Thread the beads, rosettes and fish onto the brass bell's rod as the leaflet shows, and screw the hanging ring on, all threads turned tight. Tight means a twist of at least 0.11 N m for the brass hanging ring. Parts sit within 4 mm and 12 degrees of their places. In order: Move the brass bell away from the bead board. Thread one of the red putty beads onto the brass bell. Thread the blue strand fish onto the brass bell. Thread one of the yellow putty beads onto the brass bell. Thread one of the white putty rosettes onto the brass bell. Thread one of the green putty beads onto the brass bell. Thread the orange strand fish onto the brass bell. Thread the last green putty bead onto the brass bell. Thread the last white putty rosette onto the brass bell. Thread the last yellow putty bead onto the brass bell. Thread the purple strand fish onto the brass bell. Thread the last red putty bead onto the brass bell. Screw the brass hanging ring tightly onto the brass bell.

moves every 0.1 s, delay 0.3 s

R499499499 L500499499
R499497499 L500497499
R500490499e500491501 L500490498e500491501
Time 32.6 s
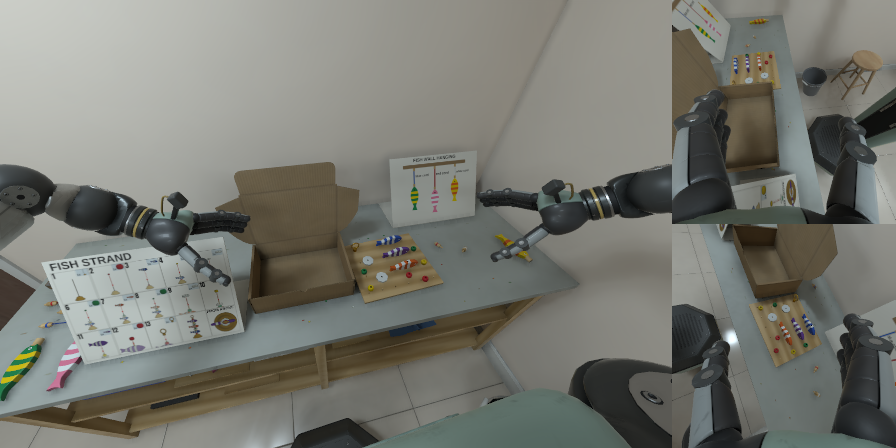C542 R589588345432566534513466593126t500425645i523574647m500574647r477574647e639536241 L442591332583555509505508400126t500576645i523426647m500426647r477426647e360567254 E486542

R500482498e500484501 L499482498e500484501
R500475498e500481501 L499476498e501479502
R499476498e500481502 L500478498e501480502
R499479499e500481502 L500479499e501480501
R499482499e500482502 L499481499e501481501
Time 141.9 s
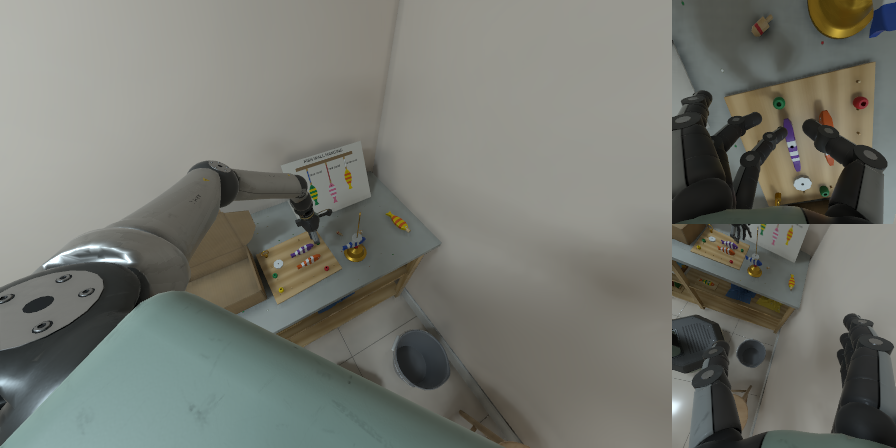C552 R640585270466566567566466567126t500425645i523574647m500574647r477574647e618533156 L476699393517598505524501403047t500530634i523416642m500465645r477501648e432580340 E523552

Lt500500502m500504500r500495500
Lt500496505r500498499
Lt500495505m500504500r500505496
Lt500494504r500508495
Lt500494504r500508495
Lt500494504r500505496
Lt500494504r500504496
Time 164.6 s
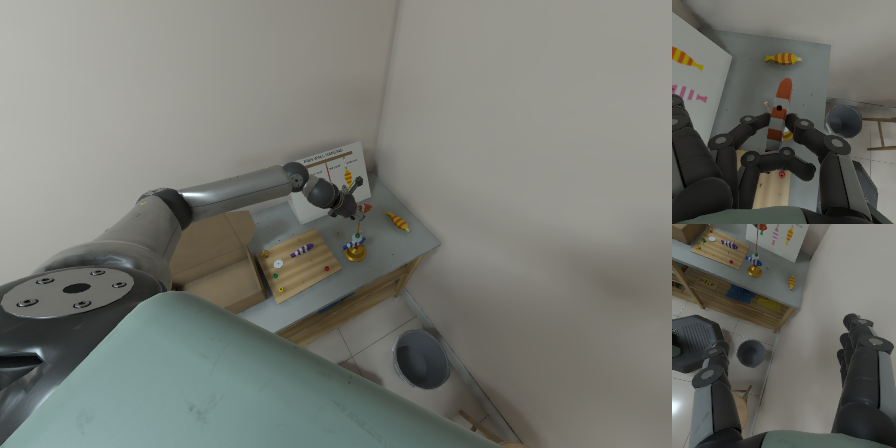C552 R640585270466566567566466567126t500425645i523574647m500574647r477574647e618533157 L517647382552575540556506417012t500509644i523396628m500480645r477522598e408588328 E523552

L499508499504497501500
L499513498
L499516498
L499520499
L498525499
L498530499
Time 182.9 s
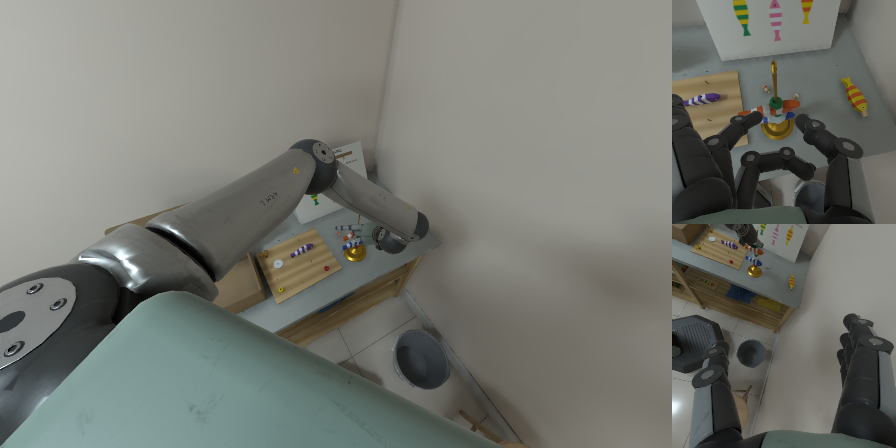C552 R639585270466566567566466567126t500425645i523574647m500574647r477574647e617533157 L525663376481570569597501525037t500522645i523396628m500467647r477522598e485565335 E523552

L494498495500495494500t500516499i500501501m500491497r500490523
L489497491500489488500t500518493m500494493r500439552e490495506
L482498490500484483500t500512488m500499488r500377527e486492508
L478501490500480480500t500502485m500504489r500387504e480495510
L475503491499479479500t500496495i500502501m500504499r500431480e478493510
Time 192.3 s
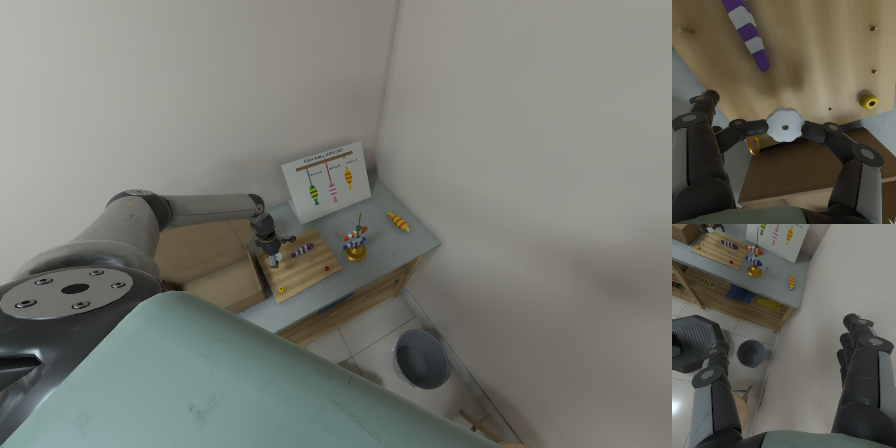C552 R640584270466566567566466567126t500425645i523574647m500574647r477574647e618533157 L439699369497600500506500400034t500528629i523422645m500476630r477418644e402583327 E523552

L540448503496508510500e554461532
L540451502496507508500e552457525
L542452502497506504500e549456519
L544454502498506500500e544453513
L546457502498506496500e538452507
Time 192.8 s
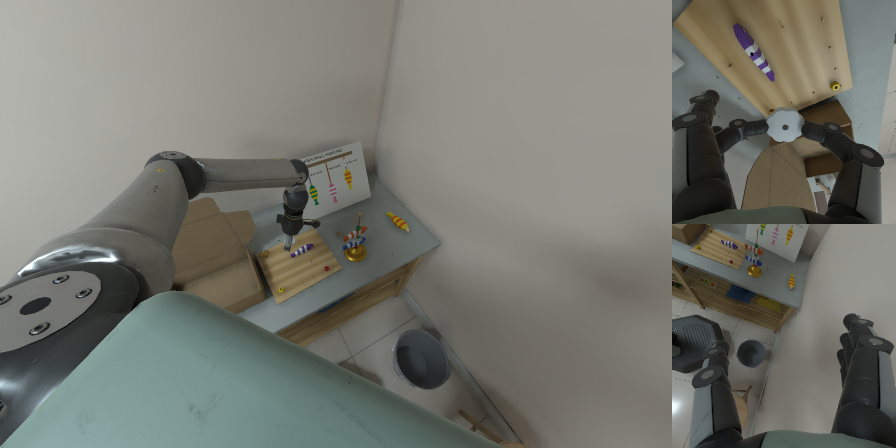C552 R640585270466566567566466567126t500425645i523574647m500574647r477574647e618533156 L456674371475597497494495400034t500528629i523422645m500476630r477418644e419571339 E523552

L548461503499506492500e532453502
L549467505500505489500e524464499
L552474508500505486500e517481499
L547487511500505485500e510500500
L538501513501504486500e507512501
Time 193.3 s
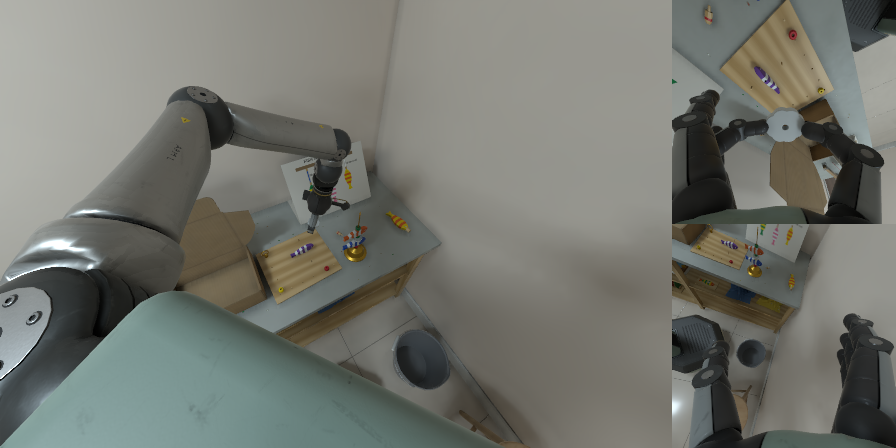C552 R640585270466566567566466567126t500425645i523574647m500574647r477574647e617533156 L481651373477597497482493402034t500528629i523422645m500476630r477418644e440545345 E523552

L526510512501502489500
L514511509501502492500
L506509505501501495500
L501504502t500493497m500508498
L499501500501500499500
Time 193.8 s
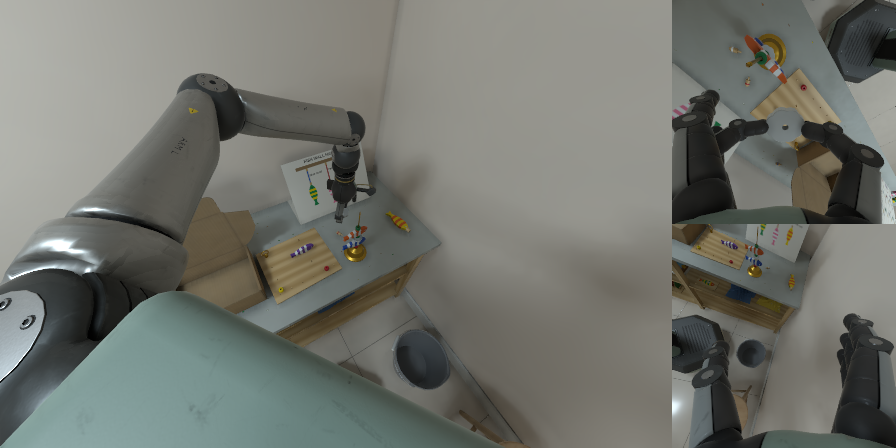C552 R640585270466566567566466567126t500425645i523574647m500574647r477574647e617534156 L505646379500600499473499404034t500528629i523422645m500476630r477418644e445544345 E523552

hold
hold
hold
L507500503
L517500505
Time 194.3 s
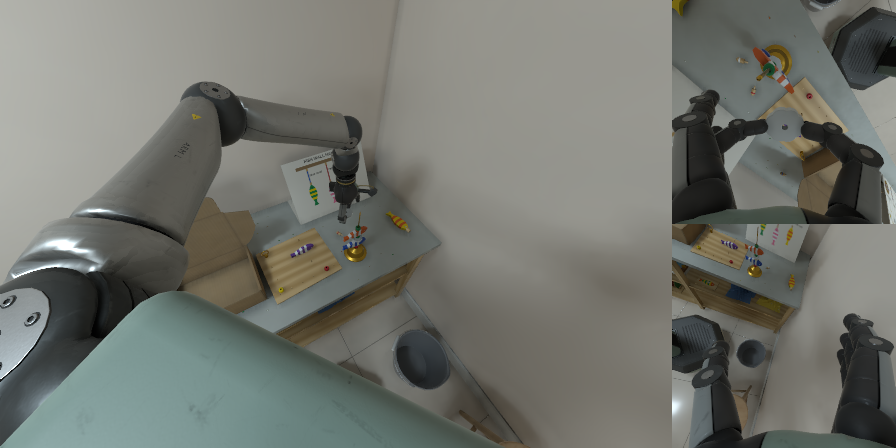C552 R640585270466566567566466567126t500425645i523574647m500574647r477574647e617533156 L507648381505600500472501404034t500527629i523422645m500475630r477418644e445546346 E523552

L522500506
L522500506
L518500506
L513501504
L506504502
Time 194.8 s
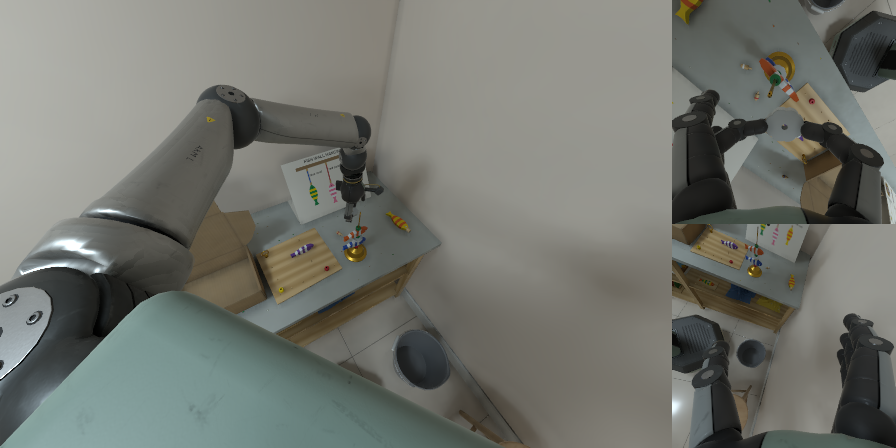C552 R640585270466566567566466567126t500425645i523574647m500574647r477574647e617533156 L515649383505600500472501404034t500527628i523422645m500475631r477418644e455548345 E523552

L500506500
L498507500
L499506500
L499504499
hold
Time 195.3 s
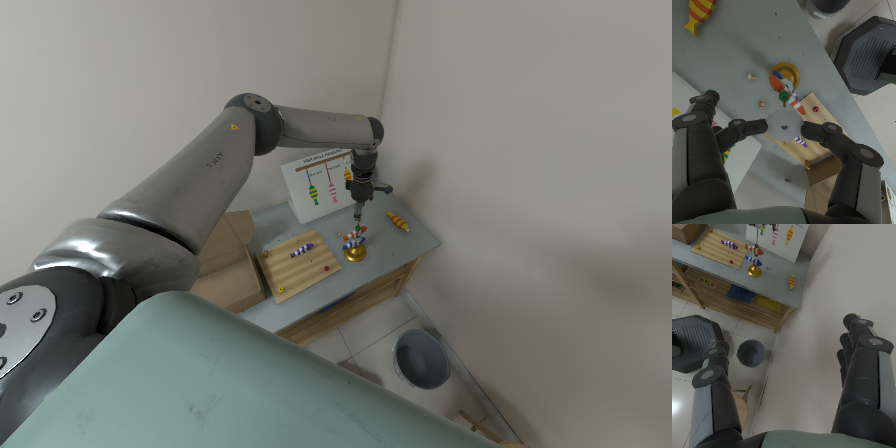C552 R640585270466566567566466567126t500425645i523574647m500574647r477574647e617533156 L520651385505600500472501404034t500527628i523422645m500475631r477418644e461551344 E523552

hold
hold
L499507499499500498500
L499516499499500495500
L498519500497500490500
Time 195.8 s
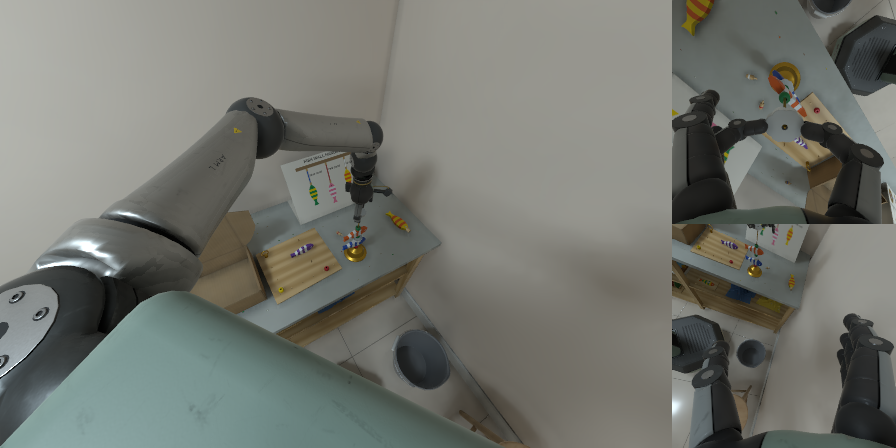C552 R640585270466566567566466567126t500425645i523574647m500574647r477574647e617533156 L520653385505600500472501404034t500527628i523422645m500475631r477418644e461551344 E523552

L498517500496500485500e475514504
L498514499496500483500
L498513498495500483500
L498513499495500483500
L499512500495500483500m500510497
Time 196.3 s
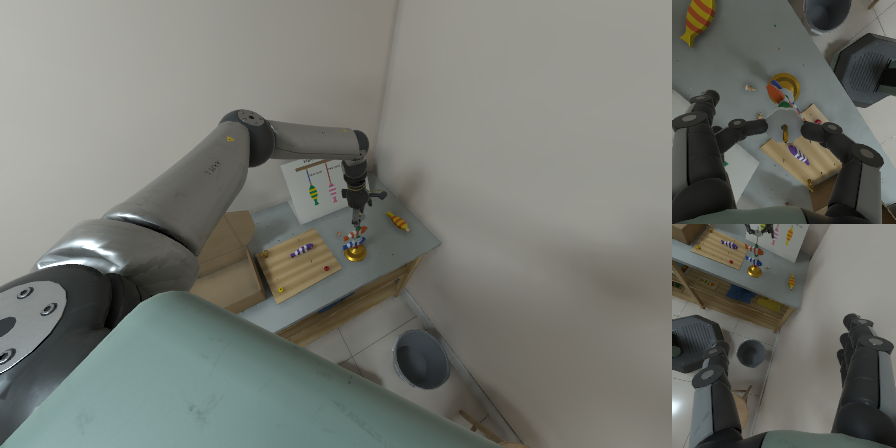C552 R640585270466566567566466567126t500425645i523574647m500574647r477574647e617533156 L520661385522598495472501404034t500527628i523422645m500475631r477418644e450559345 E523552

L499512499495500483500
L499512499496500483500
L499511499496500485500
L499510499496499487500
L499508499497499490500
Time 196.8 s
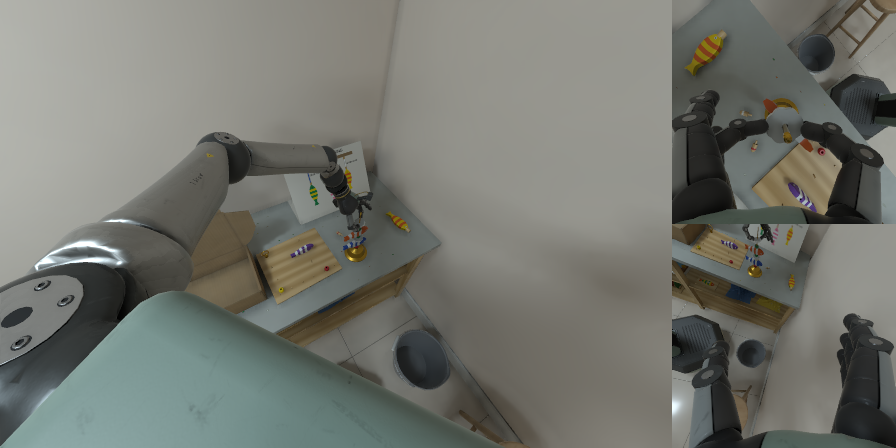C552 R640585270466566567566466567126t500425645i523574647m500574647r477574647e618534156 L521668385551585486472501404033t500527629i523422645m500476630r477418644e438571343 E523552

L499504499499500494500
L499502499500500497500
hold
hold
hold
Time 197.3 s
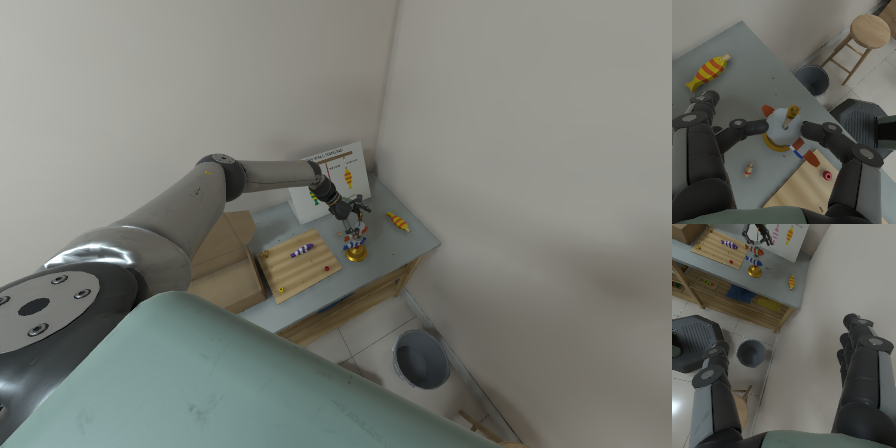C552 R640585270466566567566466567126t500425645i523574647m500574647r477574647e618534156 L521672385565574482473501404033t500527629i523422645m500476630r477418644e436577341 E523552

Lt500502503i500494497m500498499r500498499
Lr500501500
Lr500506503
Lm500497499
Lr500506503
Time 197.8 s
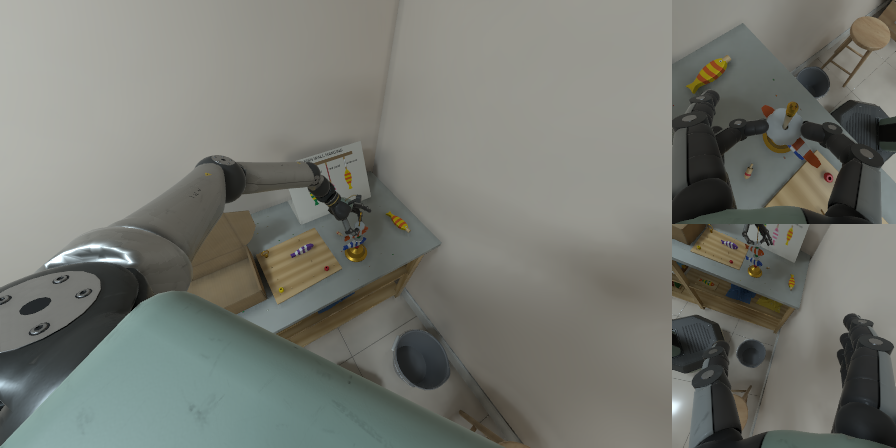C552 R640585270466566567566466567126t500425645i523574647m500574647r477574647e618534157 L521672385566573483473501404034t500528630i523419644m500476630r477417643e436578341 E523552

Lt500501501m500496500r500507503
Lm500495502r500507503
Lm500502502r500507503
Lm500502501r500507502
Lm500502501r500507502
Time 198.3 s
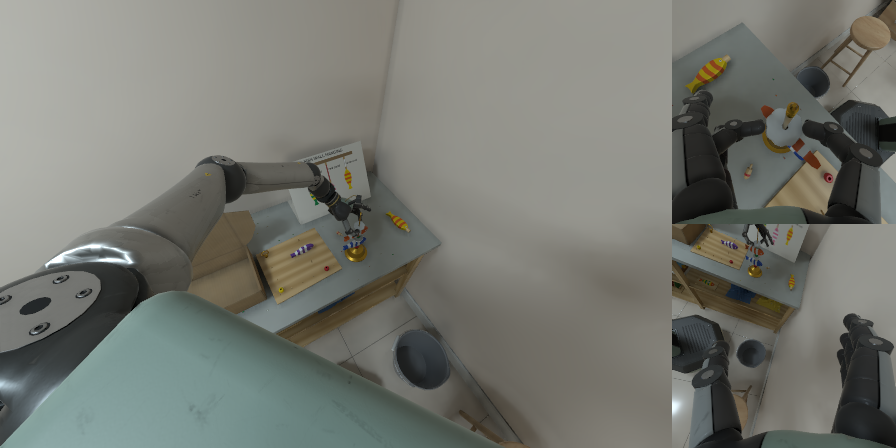C552 R640585270466566567566466567126t500425645i523574647m500574647r477574647e617534156 L521672385566573482473501404040t500529632i523416642m500472629r477425647e436578341 E523552

Lm500502501r500507502
Lm500502501r500507502
L497497499m500505502r500513503
L490490500m500505502r500513503
L483482501m500505502r500514502
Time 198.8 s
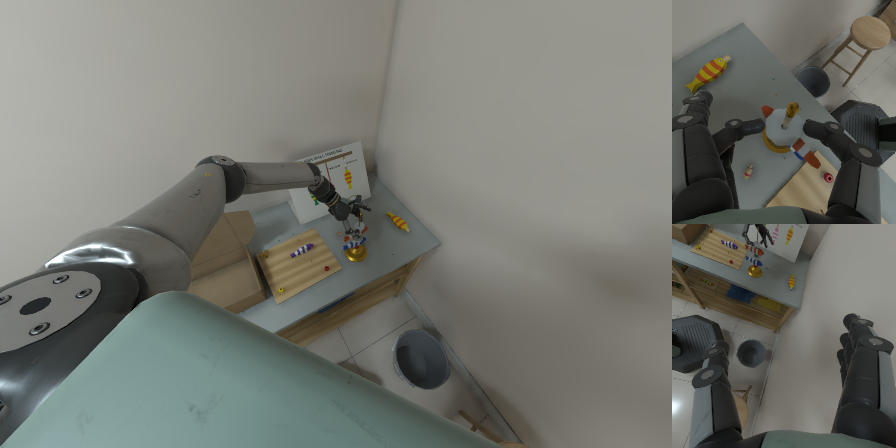C552 R640585270466566567566466567126t500425645i523574647m500574647r477574647e617533156 L521672385566573482473501404040t500530632i523416642m500473631r477436651e436578341 E523552

L476476501m500505502r500514501
L471475497503502499500m500502502r500514501
L464477485510506497500m500499502r500514500e451480492
L458482471517511495500m500497503r500514500e438480483
L454487464521513496500m500497503r500513499e437483475
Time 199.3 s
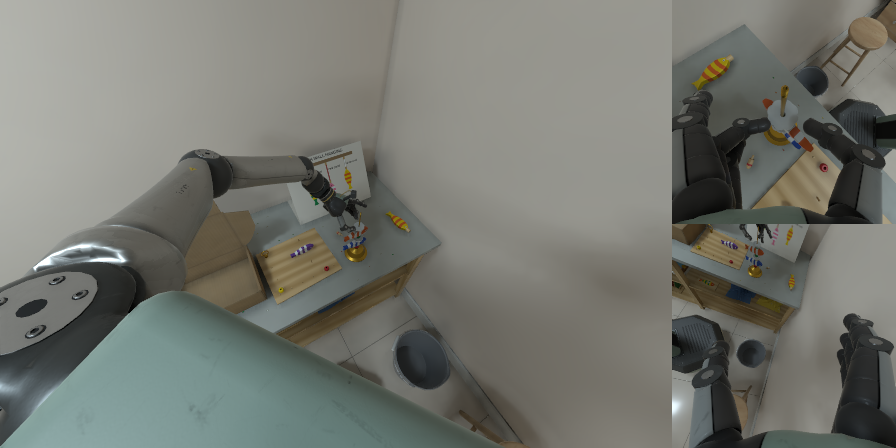C552 R640585270466566567566466567126t500425645i523574647m500574647r477574647e617533156 L515666385566573483473501404035t500531635i523416642m500478634r477454654e428573341 E523552

L452491461522514497500m500497503r500513498e441485469
L452495460521516500500m500497503r500513498
L453500462519517503500m500497503r500513497
L453507464517519506500m500497503r500513497
L454512466514521510500m500496502r500513496
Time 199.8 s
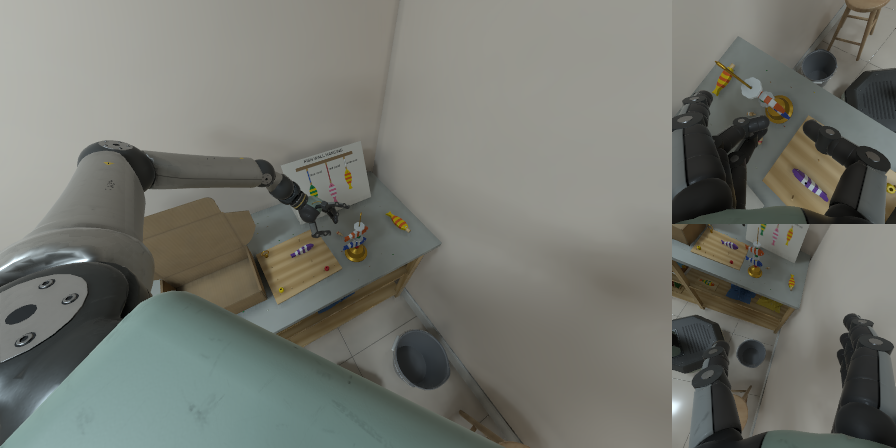C552 R640585270466566567566466567126t500425645i523574647m500574647r477574647e618534157 L490657369567574495454536419037t500530632i523416642m500475639r477476653e391562326 E523552

L458516470512523512500m500496502r500512496
L462520473509524514500m500496502r500512495
L466524477506524515500m500496502r500512495
L470525482503524516500m500496502r500512494e515499517
L474528486500525516500m500496502r500510494
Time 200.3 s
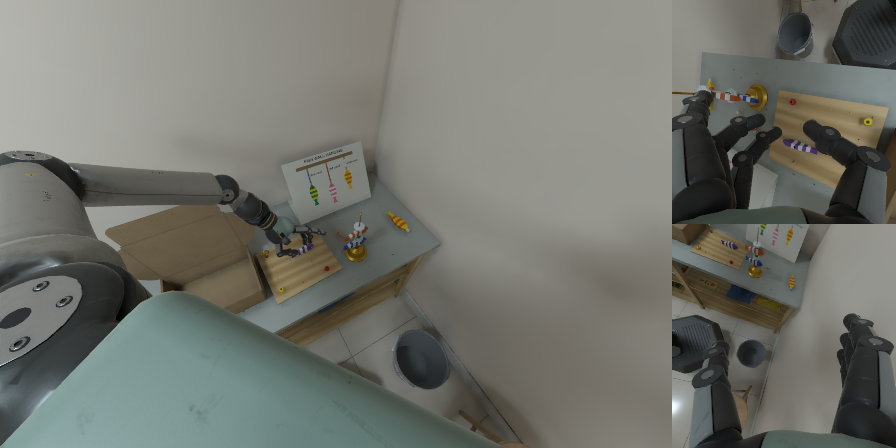C552 R640585270466566567566466567126t500425645i523574647m500574647r477574647e618534157 L465663351552585494422545456043t500530632i523416642m500470643r477495648e379558315 E523552

L478528490498525515500m500496502r500507495
L481530491495525515500r500505496
L483530494494525514500m500498501r500504496e543517530
L486530496492525513500r500503496e549521528
L489530497491524512500r500503496e555523526
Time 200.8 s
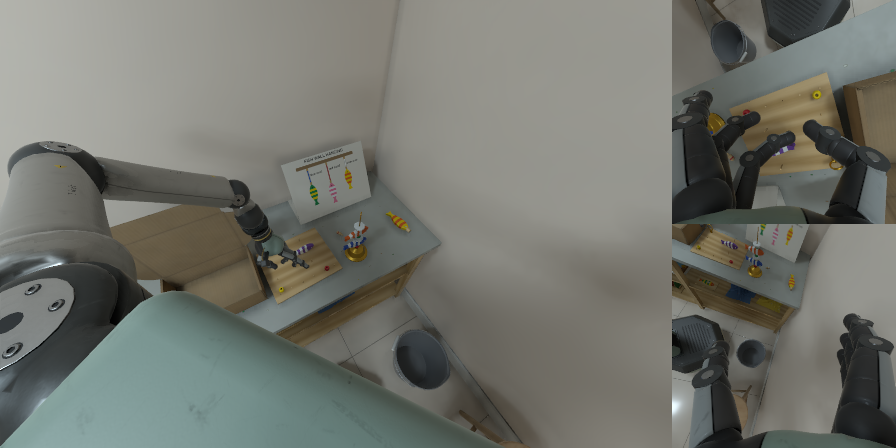C552 R640585270466566567566466567126t500425645i523574647m500574647r477574647e618534157 L450678342520596478402520499049t500530632i523416642m500464646r477510640e392560327 E523552

L491528499490523510500r500503496e555528520
L493524499490519508500r500502496e549528512
L495517499493513506500r500502496
L497509500497508504500r500502496
L497505499498504502500r500502496
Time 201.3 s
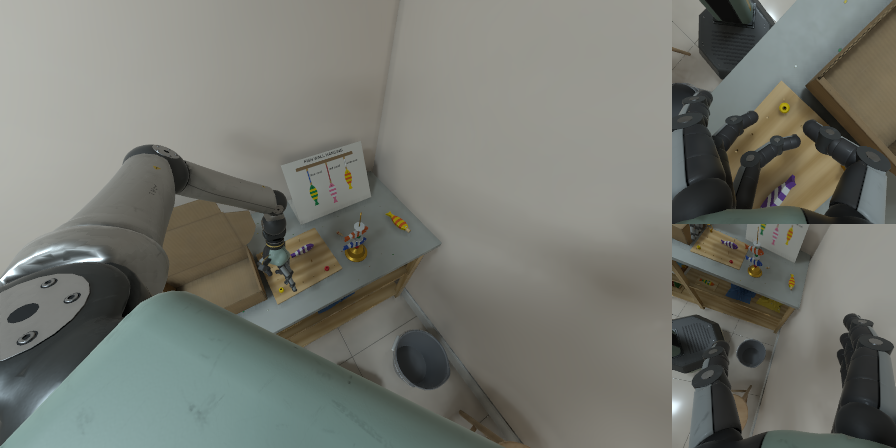C552 R640585270466566567566466567126t500425645i523574647m500574647r477574647e618534157 L443695340486591461409503541050t500530632i523416642m500462647r477515634e419574338 E523552

L498503499499502501500r500502496
Lr500502496
Lr500502496
Lr500502496
Lr500502496
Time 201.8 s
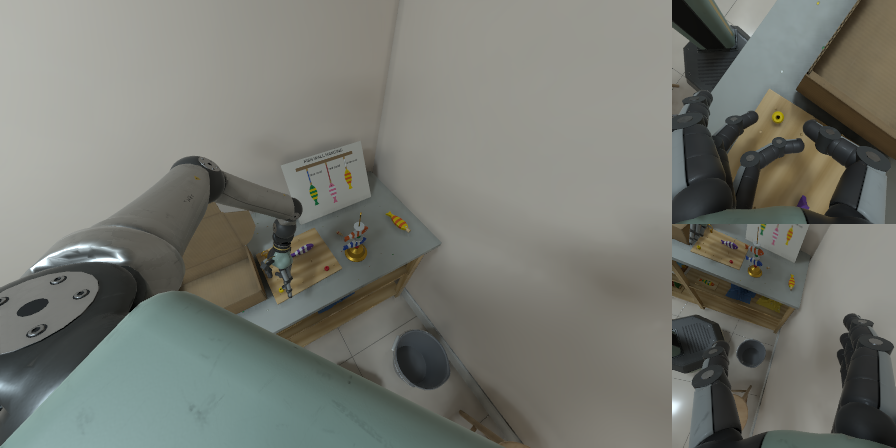C552 R640585270466566567566466567126t500425645i523574647m500574647r477574647e618534157 L441699340477587457414502551050t500530632i523416642m500462647r477518628e426577340 E523552

Lt500499502m500505500r500498499
Lt500496505r500501496
Lt500495505r500501496
Lt500495505r500502495
Lt500494505r500502495
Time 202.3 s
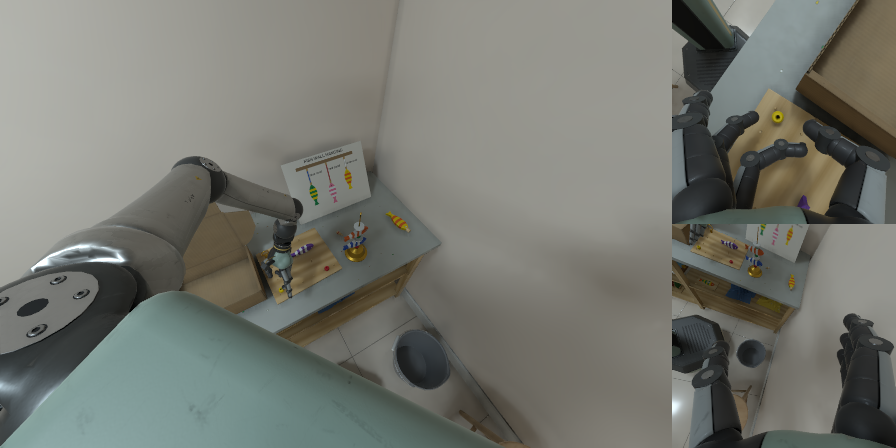C552 R640585270466566567566466567126t500425645i523574647m500574647r477574647e618534157 L441699340476587458414501551048t500530633i523416642m500464647r477520622e426577339 E523552

Lt500494504r500501496
Lt500494504r500501496
Lt500494504r500501496
Lt500494503r500501496
Lt500493503r500500496
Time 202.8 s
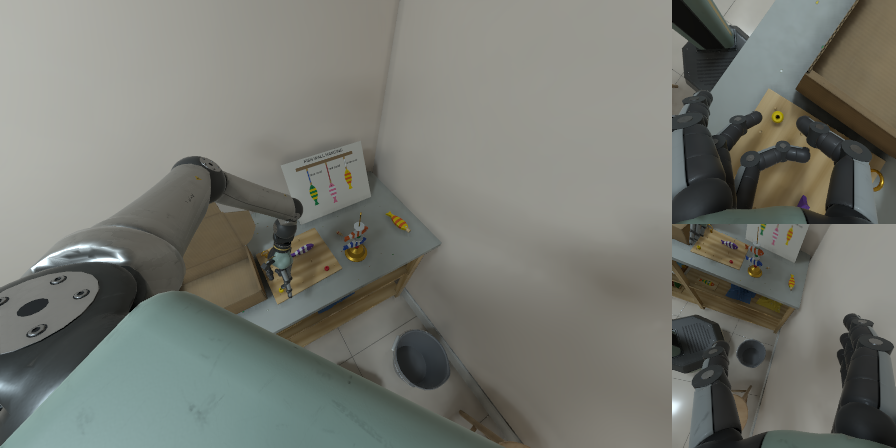C552 R640585270466566567566466567126t500425645i523574647m500574647r477574647e618534157 L441699340476587458414501551037t500522641i523416642m500467647r477522615e426577339 E523552

Lr500500496
Lt500496501r500500496
Lr500500496
L499501499
L499509500r500500498
